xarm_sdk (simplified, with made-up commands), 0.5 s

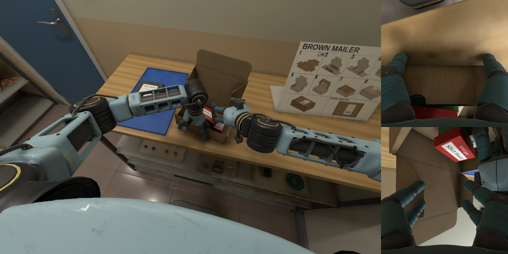R 491 -18 1015, 75 43 -50, -50 86 0, 58, tips 19 -38 131, 19 37 131, -19 37 131, -19 -41 131. L 451 82 874, -2 1 -100, 25 97 0, 112, tips 18 66 131, 19 -66 131, -19 -67 131, -19 67 131. Base. Head 14 57. Camera 116 16 1428, 53 13 -84, 24 -97 0
right.set_servo_cartesian([490.5, -17.9, 1015.1, -179.9, 60.1, -149.7])
right.set_gripper_position(443)
right.move_thumb(18.6, -37.6, 130.9)
right.move_index(18.6, 36.9, 131.0)
right.move_middle(-18.6, 36.9, 130.9)
right.move_ring(-18.6, -41.3, 131.4)
left.set_servo_cartesian([451.3, 82.3, 873.7, 180.0, -1.3, 165.7])
left.set_gripper_position(850)
left.move_thumb(18.4, 66.1, 131.3)
left.move_index(18.6, -65.9, 131.2)
left.move_middle(-18.6, -67.3, 130.5)
left.move_ring(-18.6, 67.4, 130.5)
base.move(0.0, 0.0, 0.0)
head.move(13.7, 57.3)

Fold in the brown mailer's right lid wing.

right.set_servo_cartesian([450.2, -58.0, 1014.5, -180.1, 59.9, -149.8])
right.move_thumb(18.5, -37.0, 130.8)
right.move_index(18.6, 37.4, 131.1)
right.move_middle(-18.6, 37.7, 131.0)
right.move_ring(-18.6, -36.8, 131.2)
left.set_servo_cartesian([450.3, 82.9, 860.7, 179.8, -3.0, 165.7])
left.move_thumb(18.4, 65.9, 131.3)
left.move_index(18.6, -65.8, 131.3)
left.move_middle(-18.6, -58.3, 134.5)
left.move_ring(-18.6, 54.3, 135.5)
base.move(0.1, -0.1, 0.0)
